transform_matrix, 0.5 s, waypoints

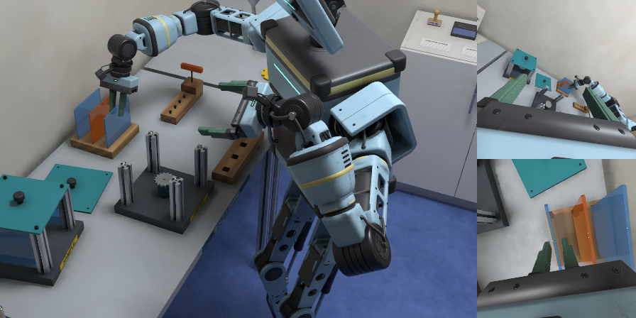R 471 -448 131, 21 21 -95, 71 -71 0, 22. L 377 196 530, 61 -74 -29, -63 -68 39, 110. Base. Camera 792 1301 1325, -31 -72 -62, -93 37 3
right matrix: 0.676 0.706 0.213 0.471 0.675 -0.708 0.207 -0.448 0.297 0.003 -0.955 0.131; gripper: 0.022
left matrix: 0.482 -0.626 0.612 0.377 0.056 -0.676 -0.735 0.196 0.874 0.389 -0.291 0.530; gripper: 0.110
base: 0.000 0.000 0.000

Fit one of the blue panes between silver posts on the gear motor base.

right matrix: 0.676 0.706 0.213 0.471 0.675 -0.708 0.207 -0.448 0.297 0.003 -0.955 0.142; gripper: 0.000
left matrix: 0.483 -0.626 0.612 0.378 0.055 -0.676 -0.735 0.196 0.874 0.389 -0.292 0.530
